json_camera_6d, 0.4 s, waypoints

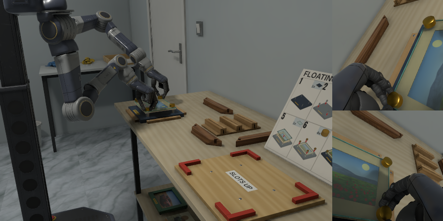R -87 -13 1478, 5 96 28, 100 -5 -2, 13, tips 4 34 122, 25 61 125, 7 63 124, -10 41 57, -22 42 52. L -30 -78 1688, 6 96 29, -96 -3 28, 7, tips 9 -38 121, 22 -67 126, 6 -54 122, -10 -41 57, -21 -40 52. Base. Camera 463, -5 -96 -28
{"right": {"position": [-0.087, -0.013, 1.478], "rotation": [0.001, -0.283, 0.959, 0.999, -0.050, -0.016], "gripper": 0.013, "thumb": [0.004, 0.034, 0.122], "index": [0.025, 0.061, 0.125], "middle": [0.007, 0.063, 0.124], "ring": [-0.010, 0.041, 0.057], "little": [-0.022, 0.042, 0.052]}, "left": {"position": [-0.030, -0.078, 1.688], "rotation": [-0.280, 0.295, -0.914, -0.958, -0.031, 0.284], "gripper": 0.007, "thumb": [0.009, -0.038, 0.121], "index": [0.022, -0.067, 0.126], "middle": [0.006, -0.054, 0.122], "ring": [-0.010, -0.041, 0.057], "little": [-0.021, -0.040, 0.052]}, "base": [0.000, 0.000, 0.000]}

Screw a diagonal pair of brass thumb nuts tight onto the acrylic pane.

{"right": {"position": [-0.089, -0.013, 1.477], "rotation": [0.005, -0.284, 0.959, 0.999, -0.045, -0.019], "gripper": 0.000, "thumb": [0.028, 0.061, 0.111], "index": [0.021, 0.047, 0.120], "middle": [0.005, 0.049, 0.118], "ring": [-0.011, 0.042, 0.056], "little": [-0.021, 0.041, 0.052]}, "left": {"position": [-0.032, -0.076, 1.682], "rotation": [-0.299, 0.285, -0.911, -0.953, -0.038, 0.301], "gripper": 0.001, "thumb": [0.017, -0.059, 0.113], "index": [0.021, -0.045, 0.119], "middle": [0.006, -0.046, 0.119], "ring": [-0.010, -0.042, 0.056], "little": [-0.021, -0.040, 0.052]}, "base": [0.000, 0.000, 0.000]}
